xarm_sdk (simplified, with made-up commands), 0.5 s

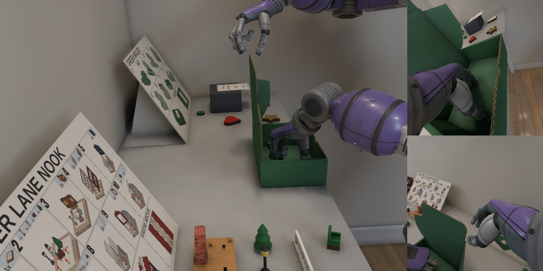R 593 -158 1061, 13 43 -89, 96 15 22, 29, tips 15 25 124, 24 69 126, 6 69 125, -10 40 66. L 518 -6 797, 1 0 -100, -56 83 0, 68, tips 14 -4 124, 24 -87 125, 7 -87 125, -10 -40 65. Base. Camera 707 864 1273, 2 -92 -40, -100 1 -7
right.set_servo_cartesian([592.7, -158.0, 1060.7, 166.4, -23.2, 104.4])
right.set_gripper_position(260)
right.move_thumb(15.1, 24.7, 124.3)
right.move_index(23.8, 69.2, 125.6)
right.move_middle(6.1, 69.0, 124.9)
right.move_ring(-9.7, 40.5, 66.4)
left.set_servo_cartesian([517.9, -5.8, 796.8, -179.8, 0.2, -146.1])
left.set_gripper_position(599)
left.move_thumb(14.0, -4.3, 124.4)
left.move_index(23.7, -86.9, 125.2)
left.move_middle(6.6, -87.1, 124.7)
left.move_ring(-10.0, -40.3, 64.9)
base.move(0.0, 0.0, 0.0)

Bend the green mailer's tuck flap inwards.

right.set_servo_cartesian([592.8, -93.8, 1069.3, 173.1, -15.7, 90.7])
right.move_thumb(15.4, 24.3, 124.2)
right.move_index(23.8, 69.8, 125.6)
right.move_middle(6.0, 68.4, 124.9)
right.move_ring(-9.7, 40.1, 66.7)
left.set_servo_cartesian([516.1, -3.6, 786.1, -180.1, 0.0, -146.0])
left.set_gripper_position(589)
left.move_thumb(15.0, -6.7, 124.8)
left.move_index(23.7, -87.7, 125.4)
left.move_middle(6.6, -87.9, 124.8)
left.move_ring(-9.9, -40.3, 64.1)
